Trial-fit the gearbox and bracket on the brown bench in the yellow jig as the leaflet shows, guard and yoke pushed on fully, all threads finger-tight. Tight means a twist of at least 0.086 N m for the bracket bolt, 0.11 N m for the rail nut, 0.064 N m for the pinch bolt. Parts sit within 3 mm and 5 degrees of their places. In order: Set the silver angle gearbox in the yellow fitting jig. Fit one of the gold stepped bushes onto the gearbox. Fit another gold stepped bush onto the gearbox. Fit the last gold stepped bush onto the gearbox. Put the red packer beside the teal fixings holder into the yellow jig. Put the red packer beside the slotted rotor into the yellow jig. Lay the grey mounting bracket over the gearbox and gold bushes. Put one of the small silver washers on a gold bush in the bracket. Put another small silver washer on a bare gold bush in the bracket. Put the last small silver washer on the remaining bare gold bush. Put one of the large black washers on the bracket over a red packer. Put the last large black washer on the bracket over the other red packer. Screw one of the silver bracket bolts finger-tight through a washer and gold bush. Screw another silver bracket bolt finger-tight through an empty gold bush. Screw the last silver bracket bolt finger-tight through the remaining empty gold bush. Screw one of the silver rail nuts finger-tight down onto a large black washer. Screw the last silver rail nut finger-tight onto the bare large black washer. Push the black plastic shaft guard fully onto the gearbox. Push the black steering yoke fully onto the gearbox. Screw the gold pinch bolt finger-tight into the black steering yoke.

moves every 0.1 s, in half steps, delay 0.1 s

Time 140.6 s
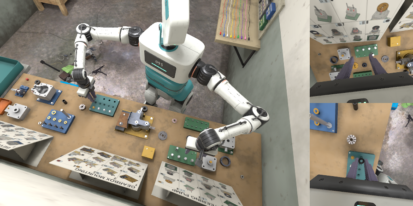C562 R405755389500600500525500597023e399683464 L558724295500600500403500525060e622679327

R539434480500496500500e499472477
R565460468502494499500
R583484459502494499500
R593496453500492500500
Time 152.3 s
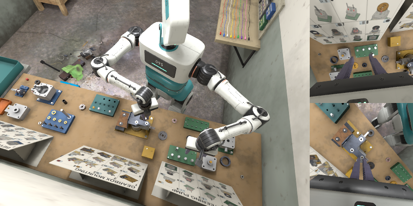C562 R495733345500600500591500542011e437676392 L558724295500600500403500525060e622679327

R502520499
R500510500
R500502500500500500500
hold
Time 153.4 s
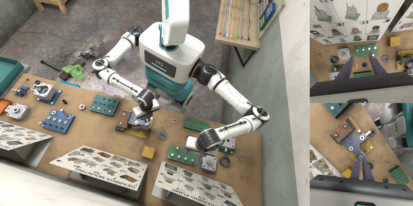C562 R496737345500600500588500547011e438679391 L558724295500600500403500525060e622679327

R497522499
R498520501
R500520500
R499518498
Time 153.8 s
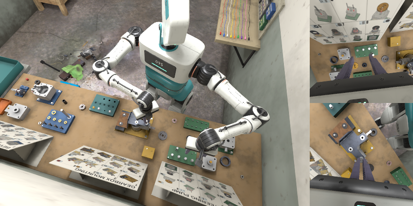C562 R496742345500600500588500547011e437681391 L558724295500600500403500525060e622679327

R500518500
R500518500
R500518500
R499516498
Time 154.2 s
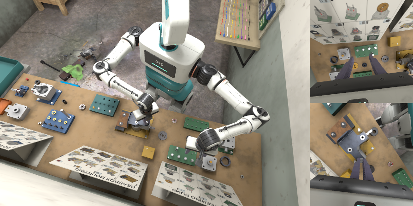C562 R496746345500600500588500547011e437683391 L558724295500600500403500525060e622679327

hold
hold
hold
R500504500500548500500
R500504500500598500500e498498501
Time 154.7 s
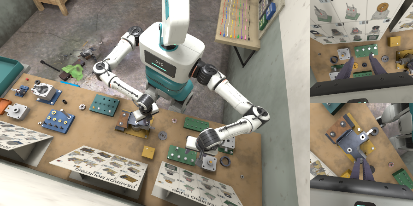C562 R496748345500600500588500547011e437684391 L558724295500600500403500525060e622679327

R500504500500618500500
R502504499500618500500
R502504499500618500500
R502504499500620500500e500500500
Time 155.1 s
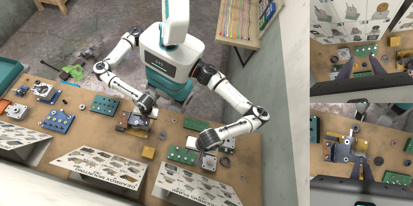C562 R496748345500600500596500470011e437684391 L558724295500600500403500525060e622679327

R502504499500620500500
R502504499498620501500
R502504499498620501500
R503504498500620500500e503500498
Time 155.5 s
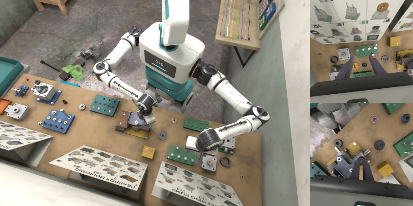C562 R496748345499600500537500407011e437685391 L558724295500600500403500525060e622679327

R503504498499618498500
R502504496499618498500
R501504497499620498500
R501504497499620498500
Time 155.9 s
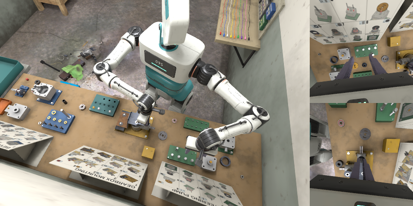C562 R496748345499600500452500412011e438685391 L558724295500600500403500525060e622679327

R501504497500620500500e502502499
R501504497500620500500
R501504497498618501500
R500504496497618499500
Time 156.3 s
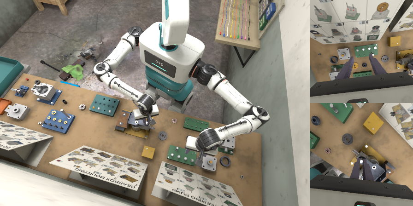C562 R496748345500600500402500483011e438686391 L558724295500600500403500525060e622679327

R500504496497620499500e498502501
R499504498499620498500
R499504498500620500500
R499504498500620500500
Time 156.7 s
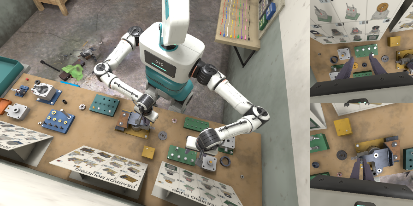C562 R496748345500600500424500565011e437687391 L558724295500600500403500525060e622679327

R499504498498620501500e500502500
R499504498498612501500
R499504498500570500500
R499504498500526500500
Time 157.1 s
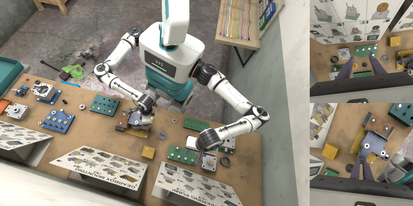C562 R496748345500600500500500600011e438688391 L558724295500600500403500525060e622679327

hold
hold
R499504498500500500510
R499504498500500500509
hold
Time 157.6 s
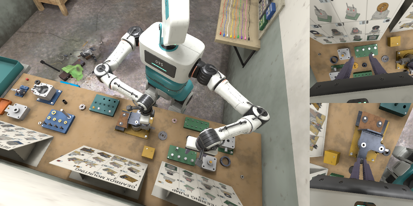C562 R496748345500600500512500599011e438688391 L558724295500600500403500525060e622679327

hold
R500498500498492501500
R501498502500452500500
R500498500500408500500
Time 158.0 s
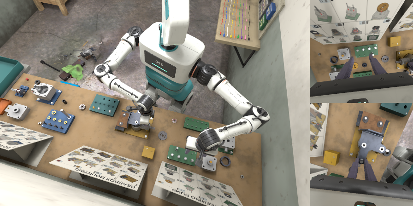C562 R496748344500600500509500600021e438688391 L558724294500600500403500525060e622679327

R502498499500388500500
R500498500500386500500e498492501
R500500500500384500500
R500500500500384500500
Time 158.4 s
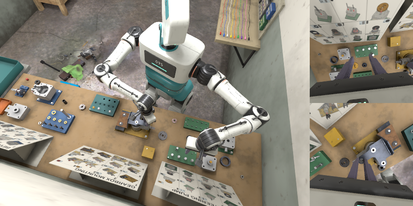C562 R496748344500600500438500578020e438688391 L558724294500600500403500525060e622679327

R500502500500384500500
R500500500501384502500e498492501
R500500500501384502500 L500500500e500506500
R500500500500384500500e502492496
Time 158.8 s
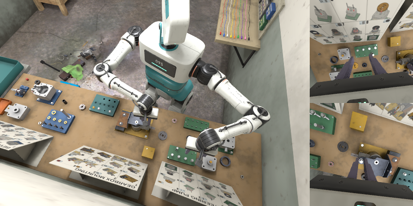C562 R496748344500600500400500503020e437687391 L558724294500600500403500525060e622678327

R500500500502384499500 Le500502500
R500498500500384500500
R501500502500384500500
R501504502500384500500
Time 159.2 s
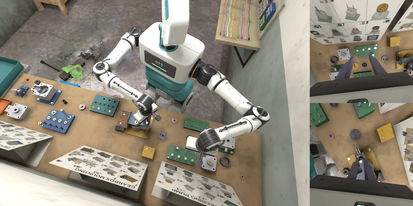C562 R496748344500600500434500425020e437684391 L558724294500600500403500525060e622679327

R499500498500384500500
R499500498500384500500
R500498500500384500500
R500500500500384500500
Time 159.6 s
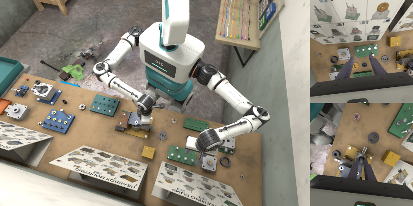C562 R496748344500600500515500401020e437685391 L558724295500600500403500525060e622679327

R500500500500384500500e498494501
R500500500500384500500
R500500500500384500500
R500502500500384500500
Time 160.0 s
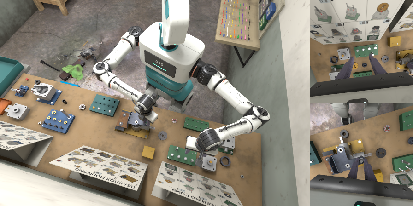C562 R496748344500600500585500448020e437685391 L558724294500600500403500525060e622678327

R500500500500386500500e498496501
R500500500500392500500
R500500500500432500500
R500500500500476500500
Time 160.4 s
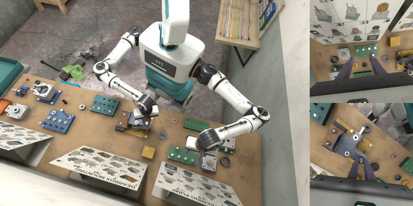C562 R496748344500600500596500530020e437684391 L558724295500600500403500525060e622678327

hold
hold
R500500500500502500480
hold
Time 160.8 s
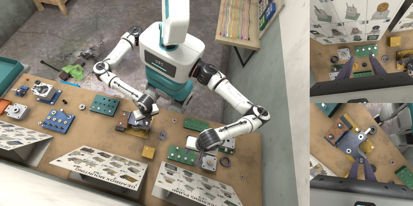C562 R496748344500600500592500540020e437684391 L558724295500600500403500525060e622678327

R500500500500500500500
hold
hold
hold
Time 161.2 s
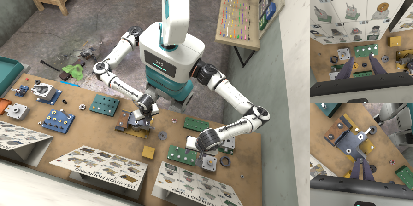C562 R496748344500600500592501539011e437684391 L558724295500600500403500525060e622678327

R500500500500508500500
R500500500500550500500
R500500500500594500500e498500501
R500500500500612500500
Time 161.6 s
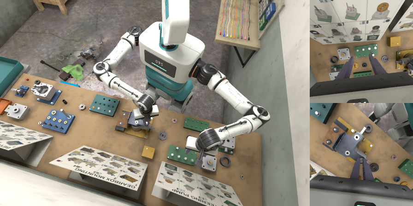C562 R496748344500600500599500515011e437685391 L558724294500600500403500525060e622678327

R500500500500616500500
R500500500500618500500e498498501
R500500500500618500500
R502500499498618501500
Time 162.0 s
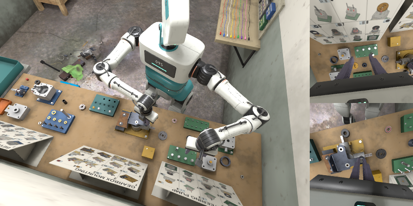C562 R496748344500600500575500434011e437685391 L558724295500600500403500525060e622679327

R502500499498618501500
R502500499499618498500e498502501
R502500499499618498500
R502500499500618500500
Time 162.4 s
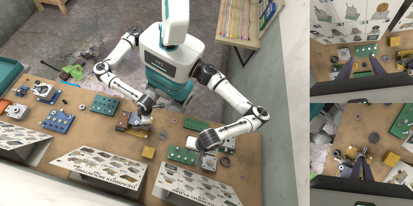C562 R496748345500600500496500400011e437685391 L558724295500600500403500525060e622679327

R502500499500618500500e500500500
R502500499498618501500
R502500499498618501500
R501500497500618500500
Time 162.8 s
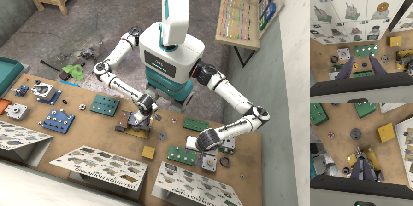C562 R496748345499600500420500440011e437686391 L558724295500600500403500525060e622679327

R501500497499618498500e498502501
R501500497497618499500
R501500497498618501500
R501500497500618500500
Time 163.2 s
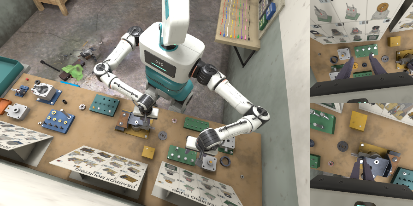C562 R496748345500600500403500525011e437687391 L558724295500600500403500525060e622679327

R501500497498618501500e500498500
R499500498498618501500
R499500498497618499500
R499500498499618498500
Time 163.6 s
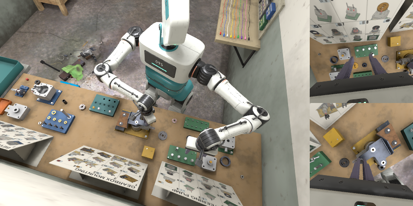C562 R496748345500600500458500591011e438687391 L558724295500600500403500525060e622679327

R499500498500610500500
R499500498500570500500
hold
hold
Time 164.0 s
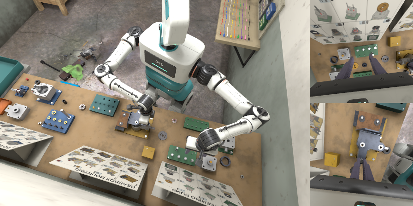C562 R496748344500600500520500598011e438689391 L558724295500600500403500525060e622679327

hold
R500500500498500501510
R500500500498500501509
hold
hold
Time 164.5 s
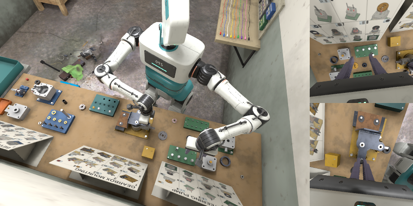C562 R496748344500600500521500598011e438689391 L558724294500600500403500525060e622679327

hold
hold
R500500500500474500500e498494501
R500500500500428500500
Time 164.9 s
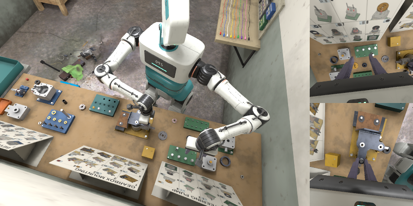C562 R496748344500600500521500598020e438689391 L558724294500600500403500525060e622679327

R500500500500394500500
R500502500503384501500
R500500500501384502500e500492500
R500500500500384500500 Le500504500
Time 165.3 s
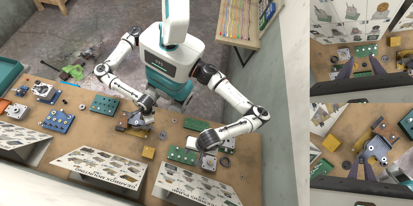C562 R496748344500600500454500589020e438688391 L558724295500600500403500525060e622678327

R500500500500384500500e499488498
R500500500500384500500
R500498500500384500500
R500498500502384499500
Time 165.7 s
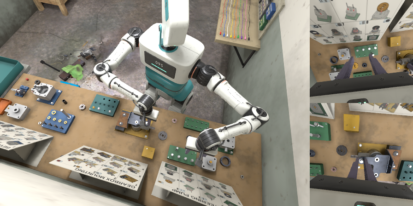C562 R496748344500600500402500522020e437686391 L558724294500600500403500525060e622680327

R500500500501384502500e503492498
R500500500501384502500
R500500500500384500500
R500502500500386500500
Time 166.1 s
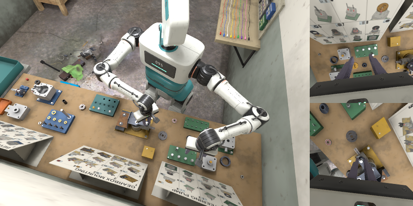C562 R496748344499600500421500439020e438685391 L558724294500600500403500525060e622679327

R500500500500386500500e500494500
R500500500500384500500
R500500500500384500500
R500502500500384500500
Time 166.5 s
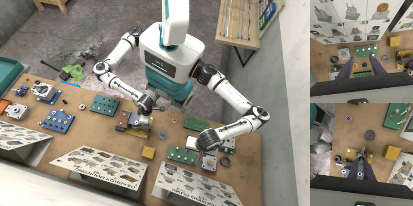C562 R496748344500600500495500400020e437685391 L558724295500600500403500525060e622679327

R500500500500384500500
R500500500500384500500e498494501
R500500500500384500500
R499500498500384500500
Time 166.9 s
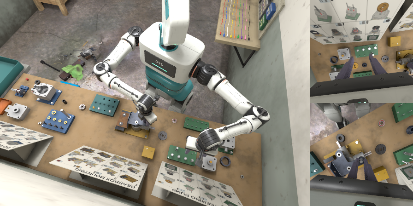C562 R496748344500600500573500432020e437685391 L558724294500600500403500525060e622679327

R500500500500384500500
R500498500500384500500e498496501
R500500500500410500500 Le499508498
R500500500500456500500
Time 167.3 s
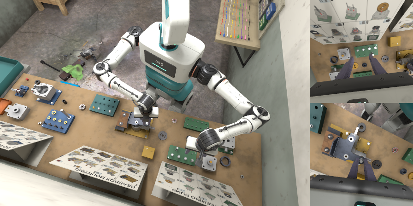C562 R496748344500600500599500512020e437685391 L558724294500600500403500525060e622678327

hold
hold
hold
R500502500500500500480
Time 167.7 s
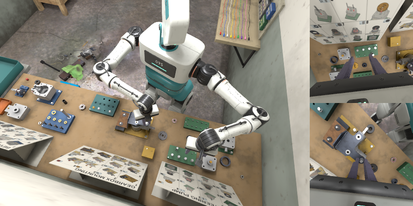C562 R496748344500600500595500531020e437685391 L558724295500600500403500525060e622679327

hold
hold
hold
hold
